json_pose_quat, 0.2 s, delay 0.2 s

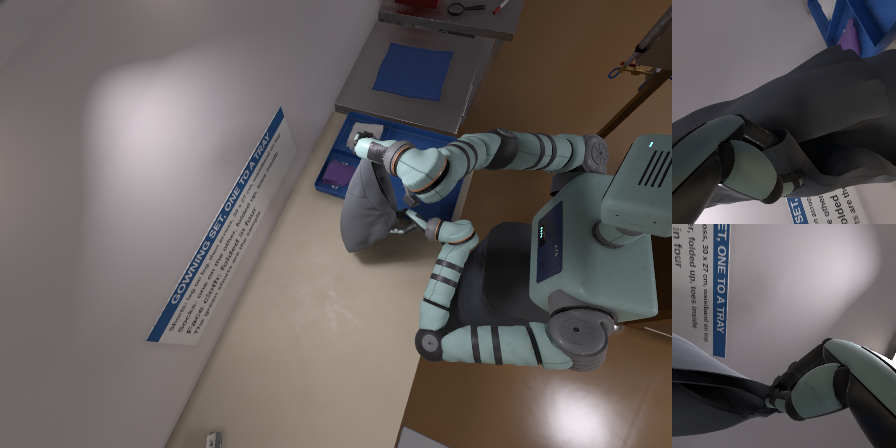R 561 -38 644, 21 -79 -58, 97 10 21, 0, tips 15 34 104, 18 41 105, 4 36 104. L 483 13 306, 79 41 -45, -53 83 -19, 5, tips 13 -31 104, 18 -49 105, 4 -49 105. Base. Camera 466 385 1213, 18 -35 -92, -96 -25 -10
{"right": {"position": [0.561, -0.038, 0.644], "rotation": [0.397, 0.628, 0.628, -0.232], "gripper": 0.000, "thumb": [0.015, 0.034, 0.104], "index": [0.018, 0.041, 0.105], "middle": [0.004, 0.036, 0.104]}, "left": {"position": [0.483, 0.013, 0.306], "rotation": [0.520, -0.287, 0.801, 0.069], "gripper": 0.005, "thumb": [0.013, -0.031, 0.104], "index": [0.018, -0.049, 0.105], "middle": [0.004, -0.049, 0.105]}, "base": [0.000, 0.000, 0.000]}

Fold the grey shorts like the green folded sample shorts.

{"right": {"position": [0.561, -0.037, 0.645], "thumb": [0.019, 0.075, 0.076], "index": [0.014, 0.012, 0.086], "middle": [0.005, 0.023, 0.095]}, "left": {"position": [0.479, 0.008, 0.301], "rotation": [0.516, -0.335, 0.787, 0.034], "thumb": [0.013, -0.032, 0.104], "index": [0.017, -0.049, 0.105]}}
